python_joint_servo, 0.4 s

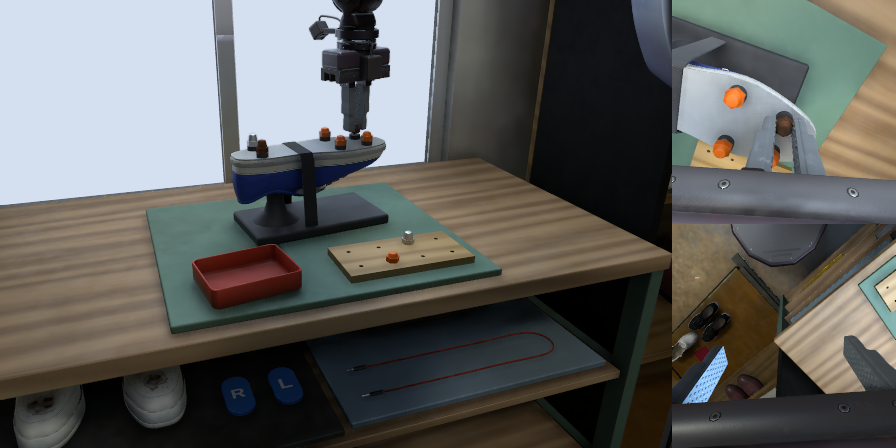R joints 154 13 -113 124 -46 47 -153, 307 5 380, 0 0 -100, 0 100 0, 110. L joints -52 118 26 88 -61 18 -12, 466 477 170, 0 0 -100, 83 -55 0, 15. Torso joints 799. Base. Camera -504 235 406, 89 25 -39, 28 -96 1
right.servo_j([2.682, 0.235, -1.968, 2.173, -0.801, 0.817, -2.663])
right.gripper.move(0.110)
left.servo_j([-0.909, 2.067, 0.450, 1.529, -1.062, 0.318, -0.218])
left.gripper.move(0.015)
torso.move(0.799)
base.move(0.000, 0.000, 0.000)

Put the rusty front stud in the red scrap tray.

right.servo_j([2.681, 0.234, -1.968, 2.174, -0.801, 0.815, -2.662])
left.servo_j([-0.937, 2.044, 0.502, 1.525, -1.092, 0.290, 0.723])
left.gripper.move(0.000)
